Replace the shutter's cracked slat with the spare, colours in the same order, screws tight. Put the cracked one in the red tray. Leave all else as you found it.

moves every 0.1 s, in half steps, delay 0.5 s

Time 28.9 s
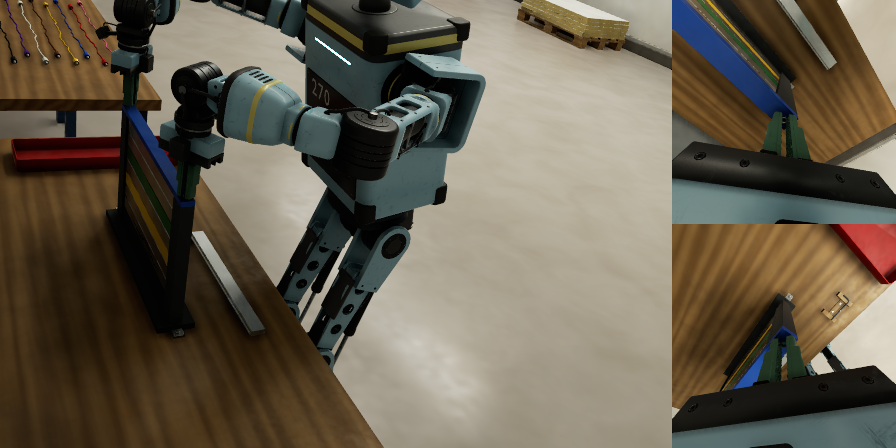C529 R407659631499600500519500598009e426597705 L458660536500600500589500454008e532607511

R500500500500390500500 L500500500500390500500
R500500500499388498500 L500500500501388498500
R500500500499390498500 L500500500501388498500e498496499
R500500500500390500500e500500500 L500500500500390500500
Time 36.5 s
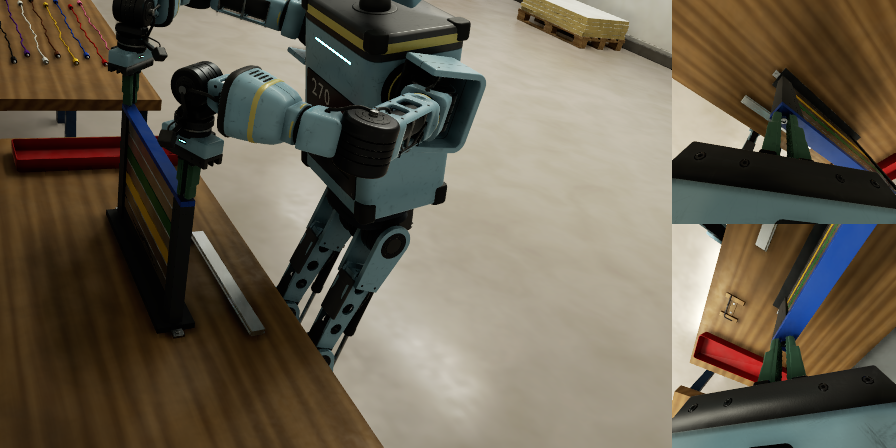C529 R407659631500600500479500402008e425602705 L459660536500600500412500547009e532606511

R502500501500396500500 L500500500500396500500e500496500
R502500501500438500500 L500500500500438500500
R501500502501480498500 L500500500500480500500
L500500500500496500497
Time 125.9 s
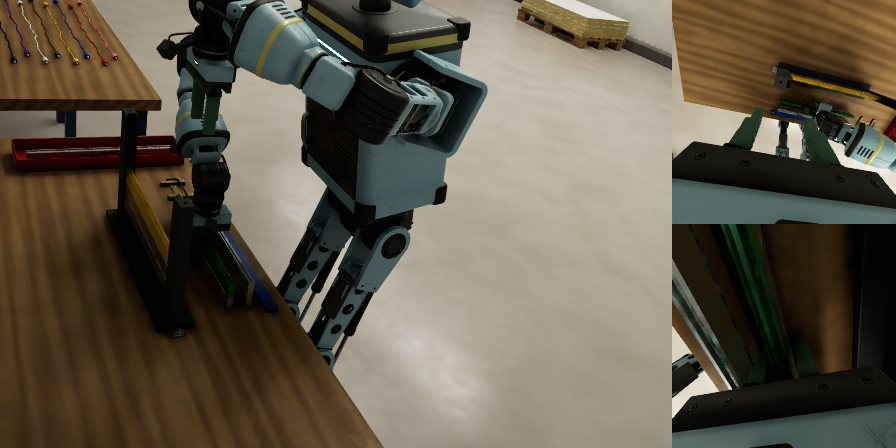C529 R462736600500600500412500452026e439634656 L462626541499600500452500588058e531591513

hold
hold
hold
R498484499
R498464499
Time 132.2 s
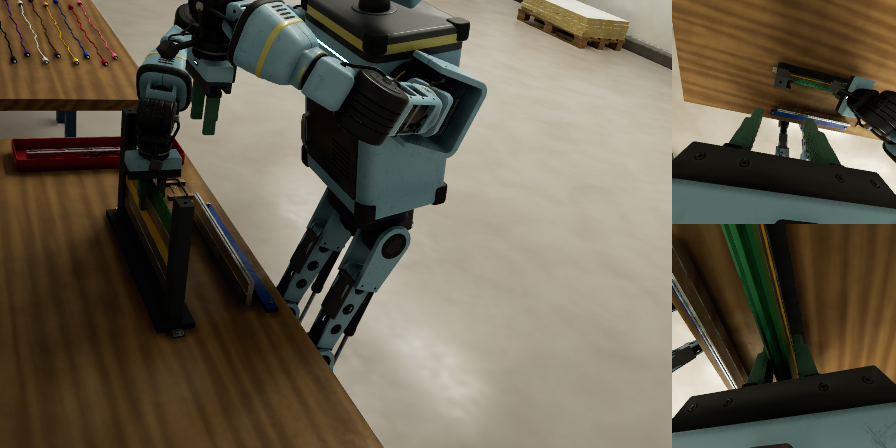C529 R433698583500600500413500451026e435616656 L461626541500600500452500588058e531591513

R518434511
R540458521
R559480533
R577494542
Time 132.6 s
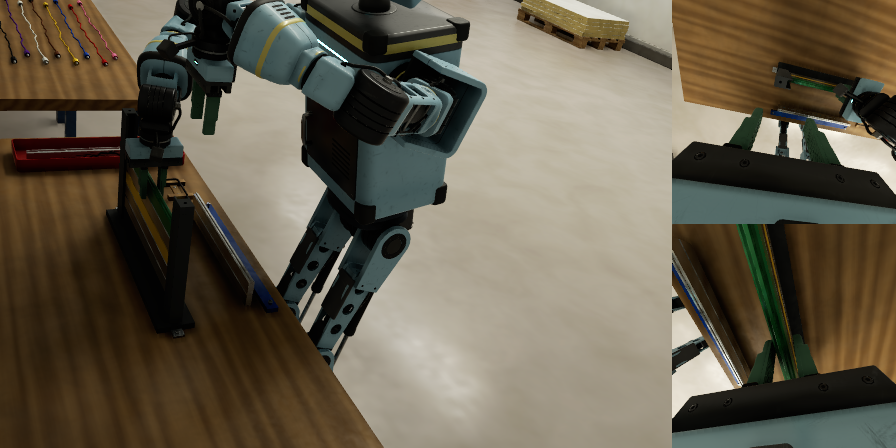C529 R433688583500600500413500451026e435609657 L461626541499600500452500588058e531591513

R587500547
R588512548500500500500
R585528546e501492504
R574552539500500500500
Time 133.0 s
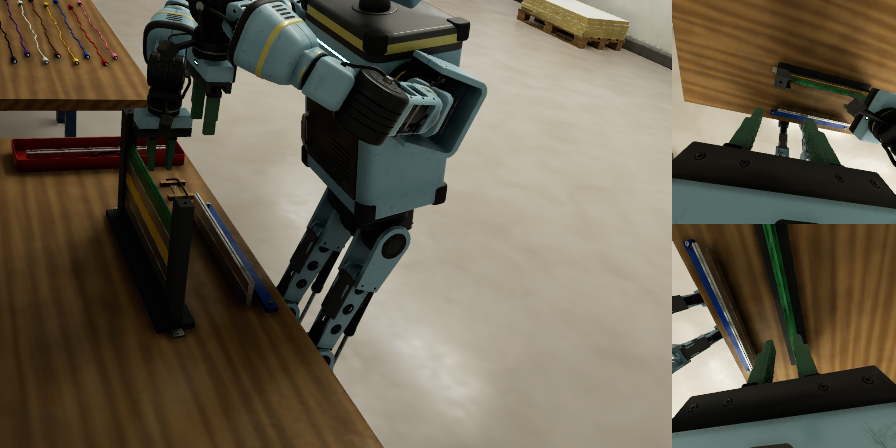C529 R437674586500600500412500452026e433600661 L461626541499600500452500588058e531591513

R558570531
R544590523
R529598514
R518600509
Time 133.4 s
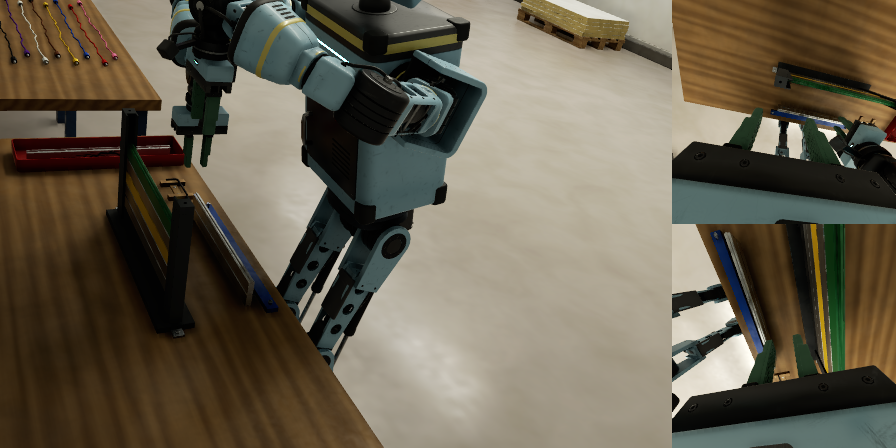C529 R456674596500600500412499452026e432596666 L462626541499600500452500588058e531591513

R509596505
R503578503499502502500
R501556502
R500528500
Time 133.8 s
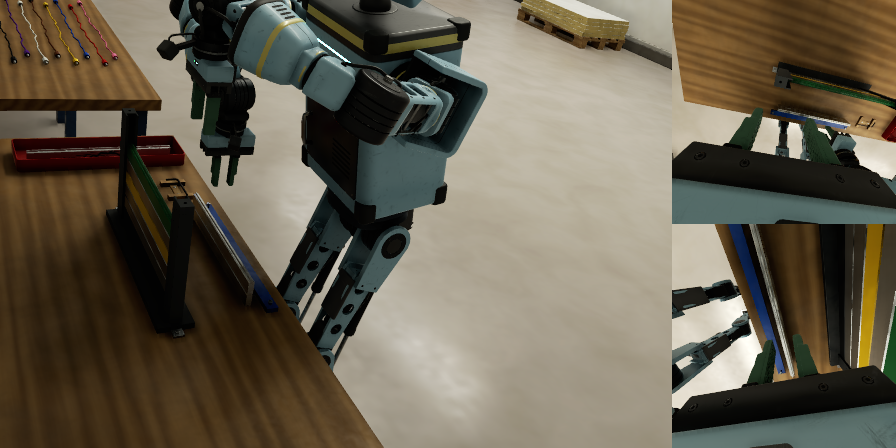C529 R469689604500600499412500452026e432602663 L462626541500600500452500588058e531591513

hold
hold
hold
hold
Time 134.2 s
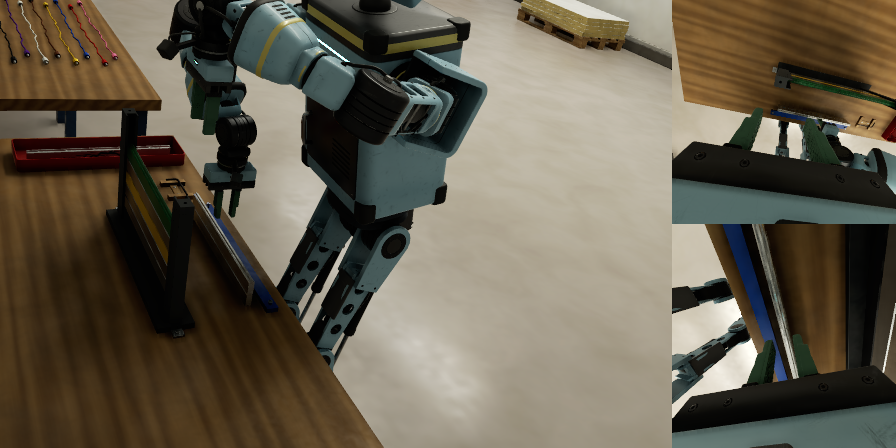C529 R472709605500600500412500452026e433615659 L461626541499600500452500588058e531591513

R500516500e504504495
R498534499
R500556500
R500574500
R500574500
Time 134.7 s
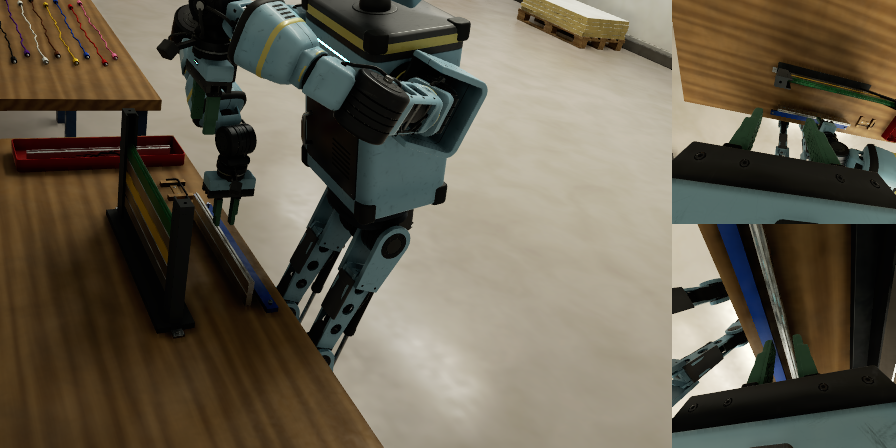C529 R472713606500600500412499452026e434618659 L462626541499600500452500588058e531591513

R500562500
R500544500
R499530502
R500516500
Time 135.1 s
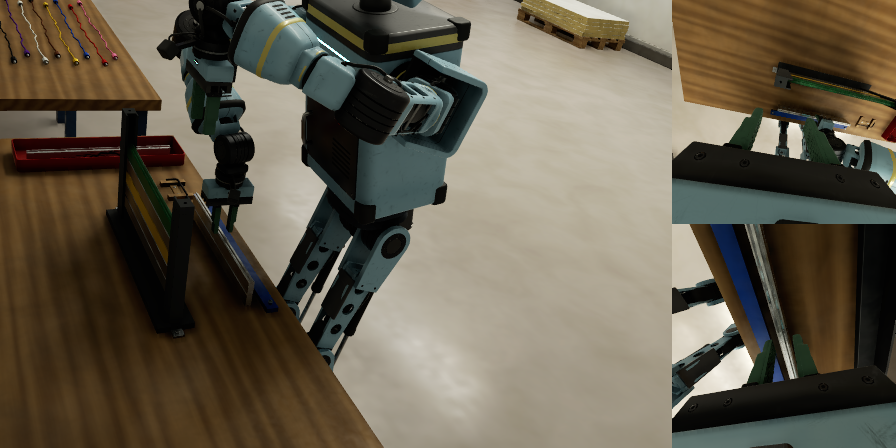C529 R472720606500600500412500452026e435622658 L462626541499600500452500588058e531591513

hold
hold
R500498500500500500474
hold
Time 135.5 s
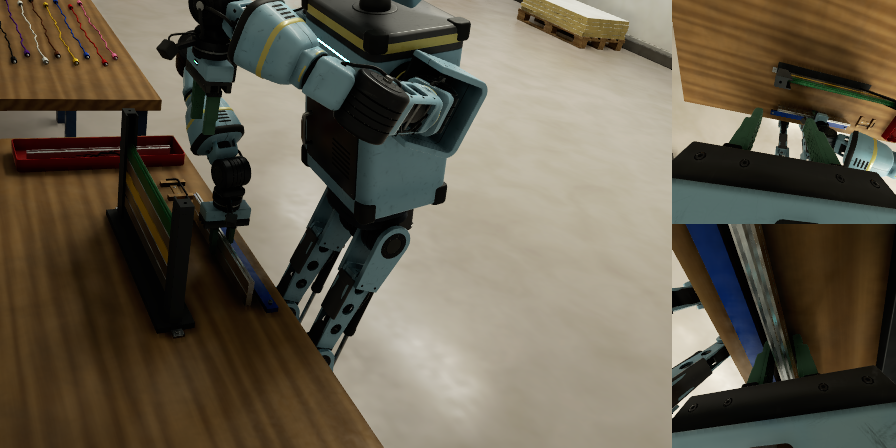C529 R472734605500600500412500452026e438632656 L461626541499600500452500588058e531591513

hold
hold
hold
hold
R498482499
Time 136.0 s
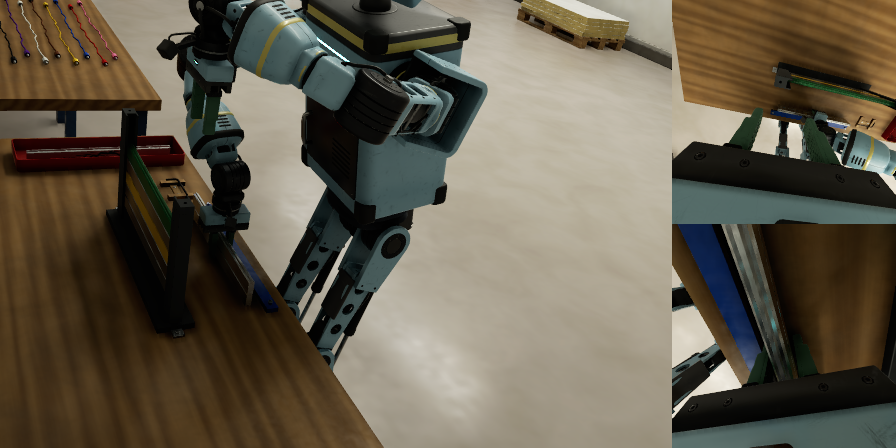C529 R472736606500600500412500452026e439633656 L462626541499600500452500588058e531591513

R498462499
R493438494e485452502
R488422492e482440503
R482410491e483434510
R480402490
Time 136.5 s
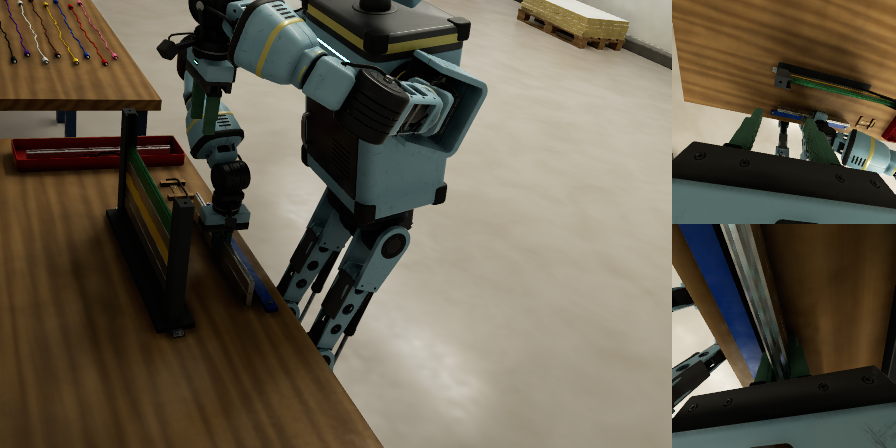C529 R472736606500600500412500452014e439633656 L462626541499600500452500588058e531591513

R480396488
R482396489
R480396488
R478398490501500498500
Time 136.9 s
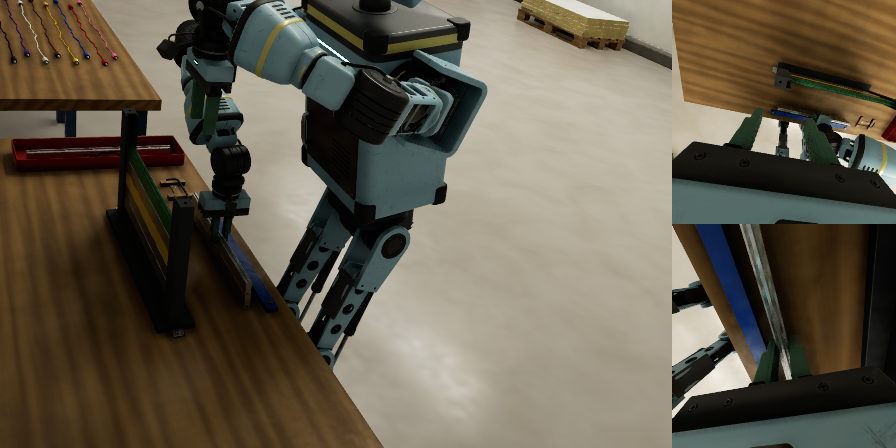C529 R471723605500600499412499452016e436624657 L462626541499600500452500588058e531591513

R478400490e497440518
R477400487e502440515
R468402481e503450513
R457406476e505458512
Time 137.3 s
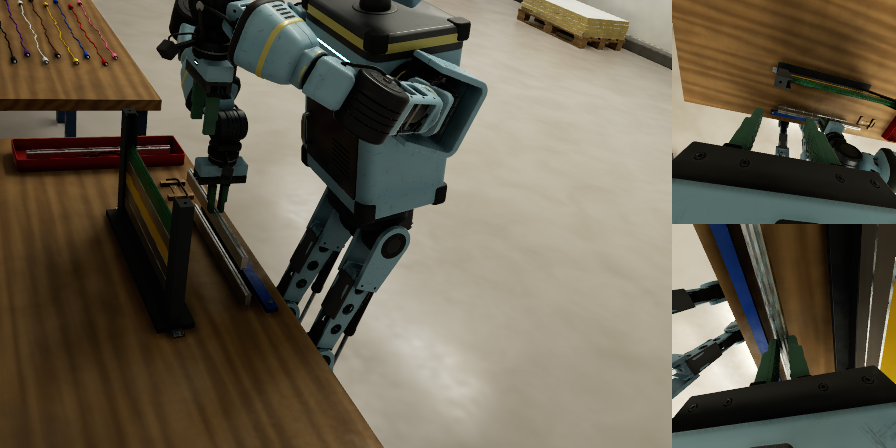C529 R467704602499600499412499452013e433609661 L461626541499600500452500588058e531591513

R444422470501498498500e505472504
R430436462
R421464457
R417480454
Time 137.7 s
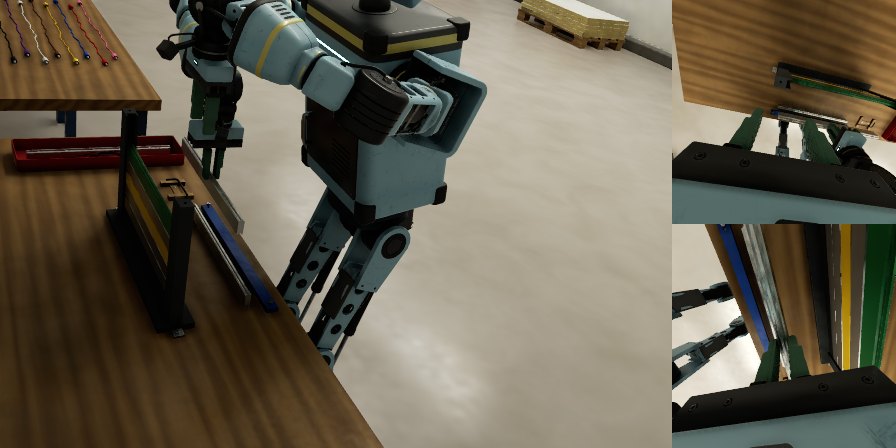C529 R461678599500600500412500452013e432596665 L461626541500600500452500588058e531591513

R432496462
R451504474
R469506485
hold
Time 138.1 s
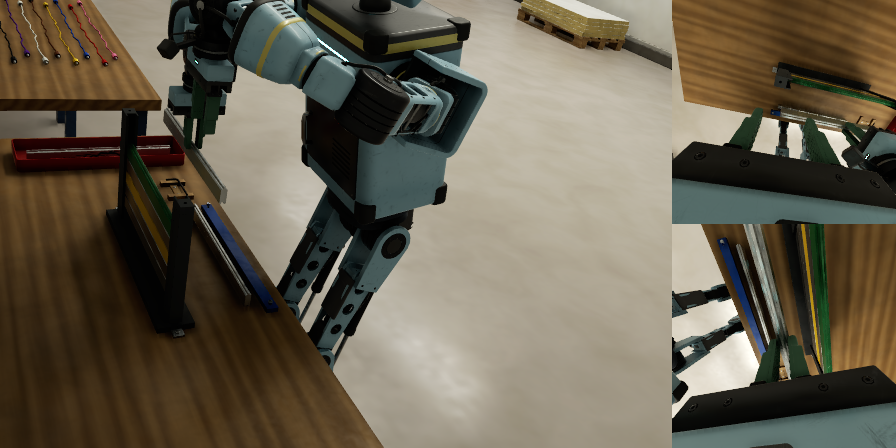C529 R449661593500600500413500451013e433590666 L462626541499600500452500588058e531591513

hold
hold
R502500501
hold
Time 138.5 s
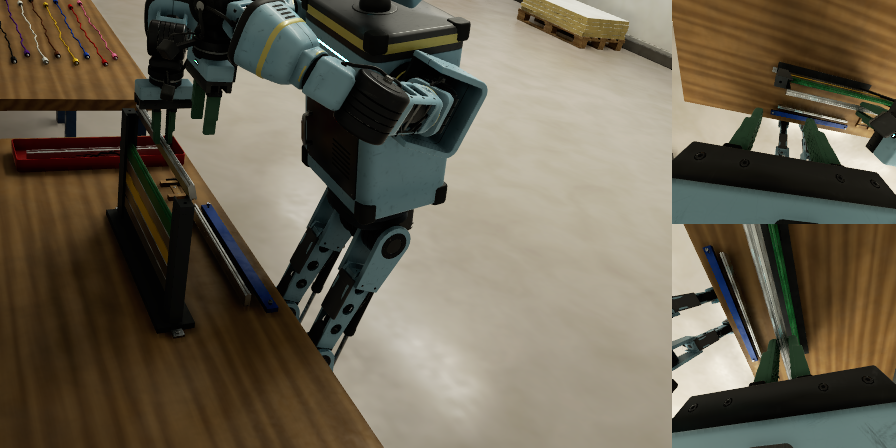C529 R435658585501600501413501452011e435593660 L462625541499600500452500588058e531591513

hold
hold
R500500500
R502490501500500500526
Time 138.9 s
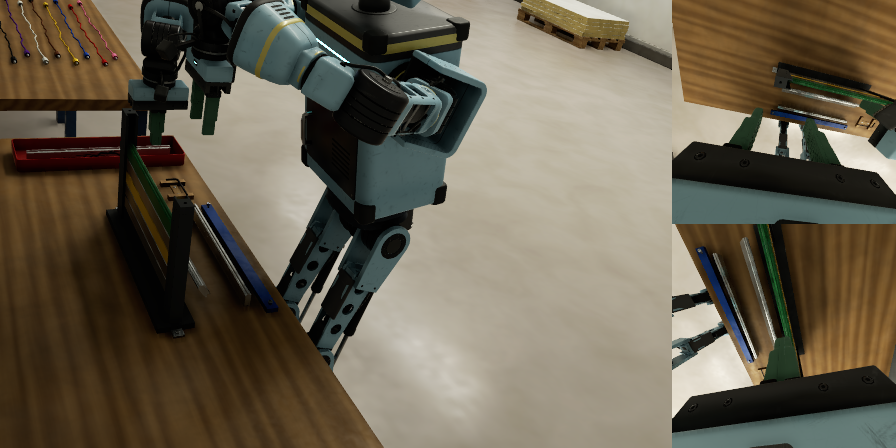C529 R433659584500600500413500452000e435593660 L461626541499600500452500588058e531591513

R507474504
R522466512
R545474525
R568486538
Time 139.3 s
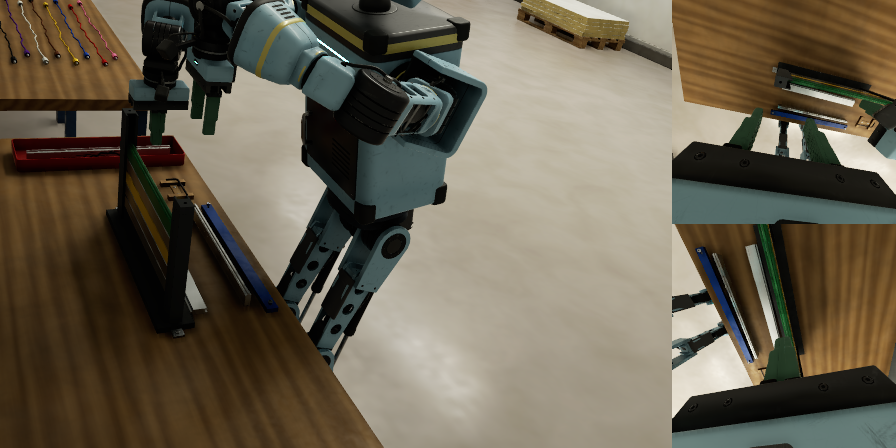C529 R433659584500600500413499452000e435593660 L461626541499600500452500588058e531591513

R585494546
R588506548500502500500
R583524544
R573548537e499502502
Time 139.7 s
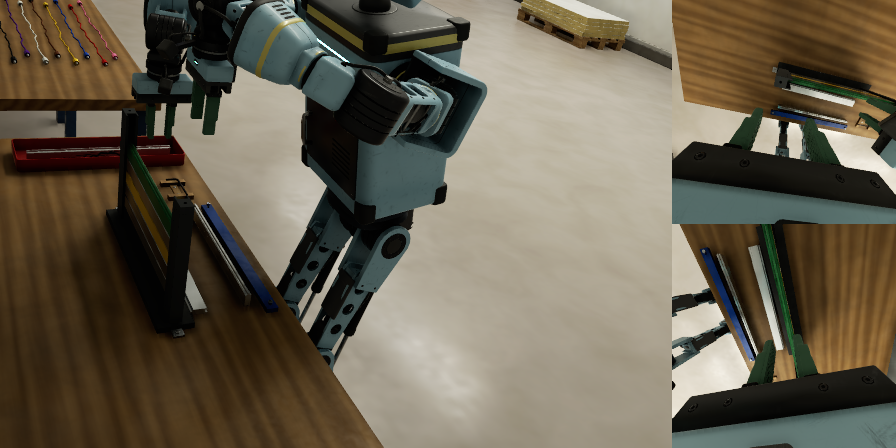C529 R434655584499600500412499452026e435590662 L461626541499600500452500588058e531591513

R558576531
R544592523
R533602517
R523604513
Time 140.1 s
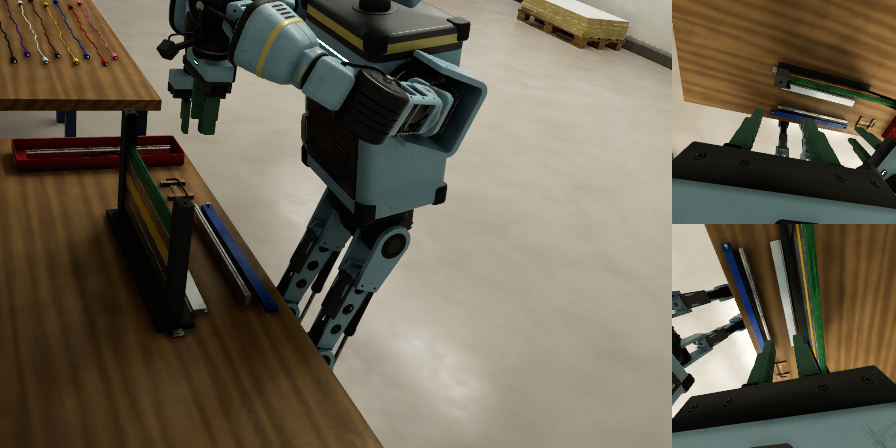C529 R453653595499600499412499452026e433586668 L462626541499600500452500588058e531591513

R516606509500502500500
R511608505e504558472
R507610504499500502500
R505608504
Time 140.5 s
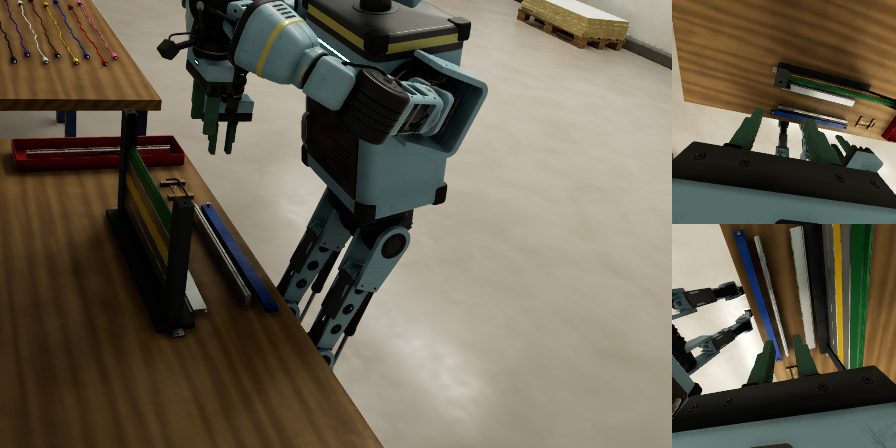C529 R466669602500600500412500452026e432590667 L462626541499600500452500588058e531591513

R504606501
R502596501500500500500
R499574502
R500546500
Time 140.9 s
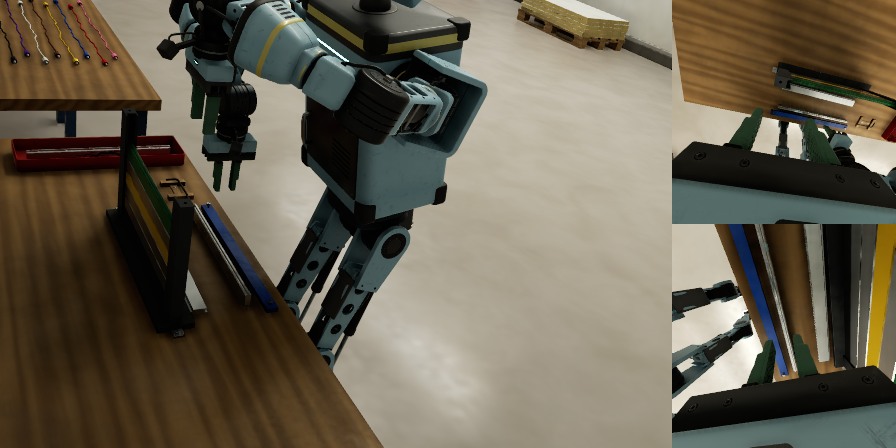C529 R470689604500600500412500453026e432603662 L461626541499600500452500588058e531591513

R500520500
hold
hold
R500500500
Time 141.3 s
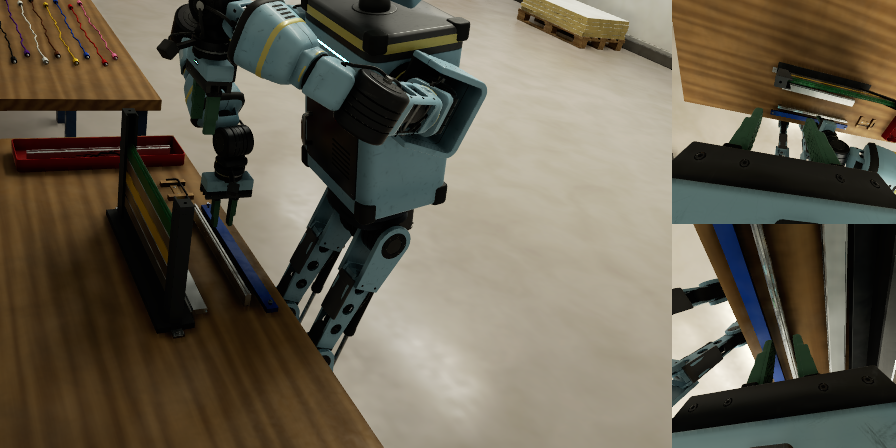C529 R471713605500600500412500453026e434619658 L462626541499600500452500588058e531591513

hold
hold
R502516501
R503532503500498500500
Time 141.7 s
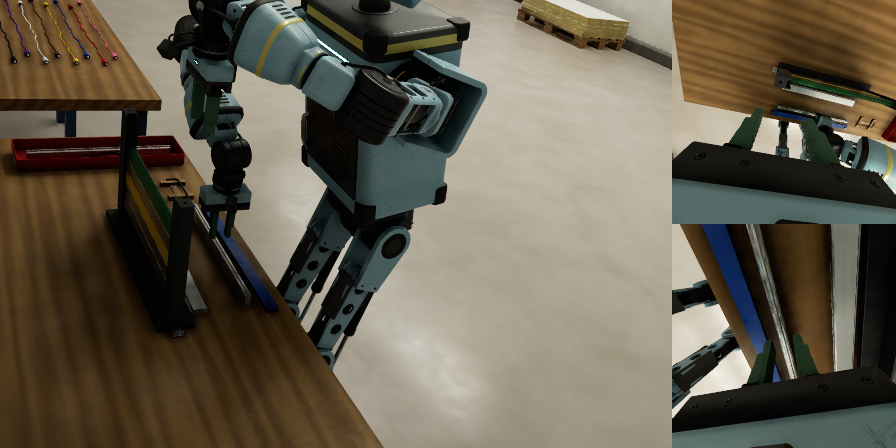C529 R471722605500600500412500452026e435623657 L462626541499600500452500588058e531591513

R503546503
R500550500
R502544501
R500530500e510516493
R500514500
hold
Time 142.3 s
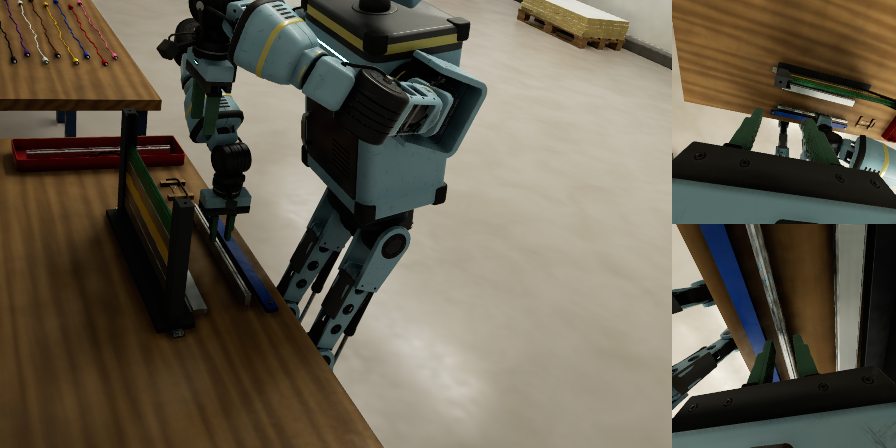C529 R472725605500600500412500452026e436626657 L462626541499600500452500588058e531591513

hold
R500500500500500500474
hold
hold
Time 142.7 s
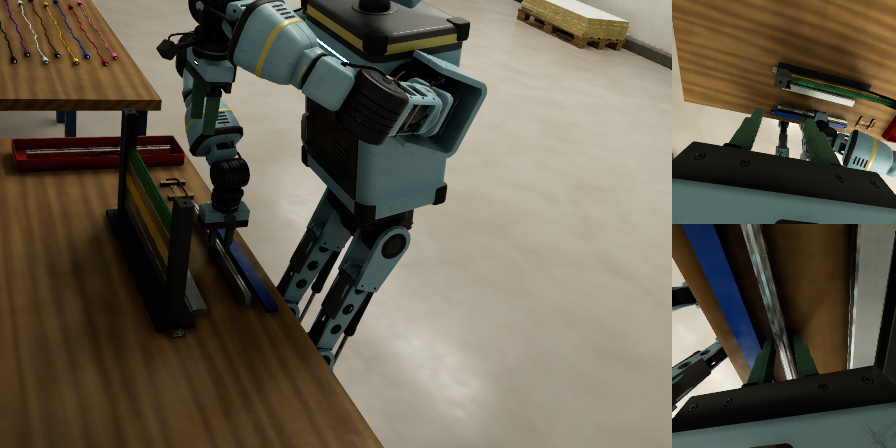C529 R472734605500600500412500452026e439632656 L461626541499600500452500588058e531591513

hold
hold
hold
R500482500
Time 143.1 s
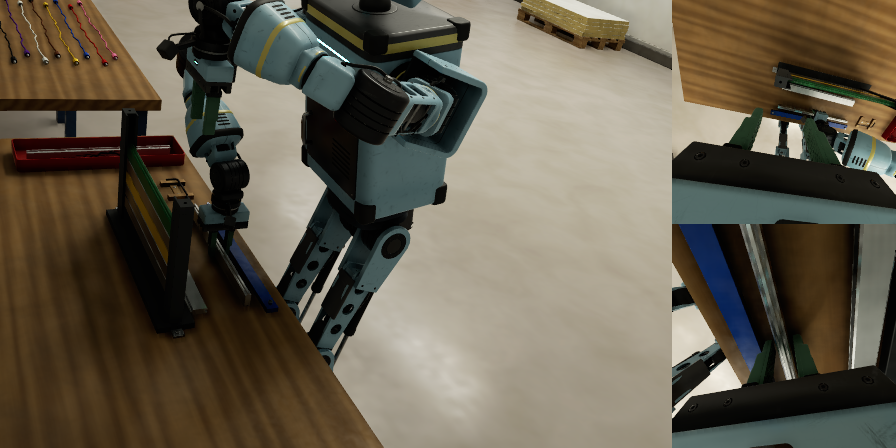C529 R472735605500600500412500452024e439632655 L461626541499600500452500588058e531591513

R498462499
R491440495
R488424492
R484408489
R482400489e484430512
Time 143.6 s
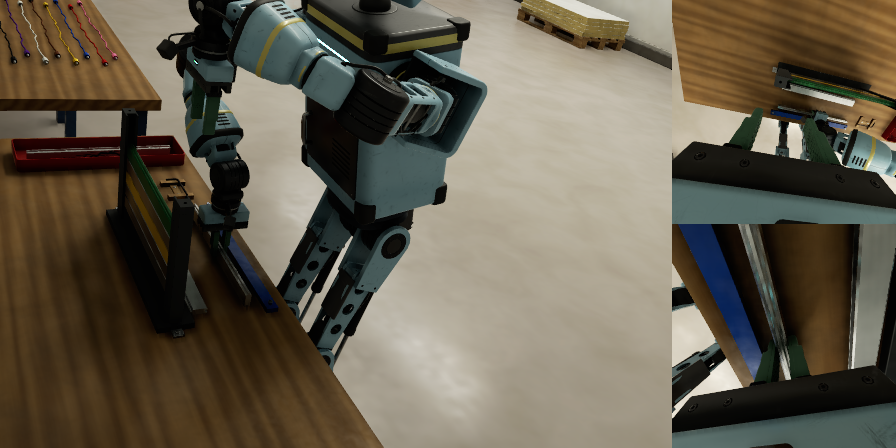C529 R472734605500600500412500452014e439632655 L461626541499600500452500588058e531591513

R480396488e487428515
R480398488e491432516
R480396490e493436519
R480398490e495440519
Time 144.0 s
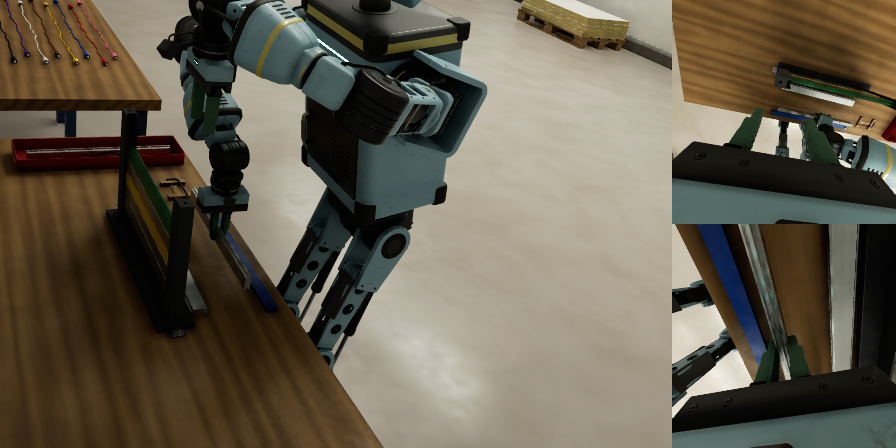C529 R470722604500600500412500452014e436623657 L461626541499600500452500588058e531591513

R478398488501500498500e497442520
R475398485e501446519
R467402483e504452516
R458408478
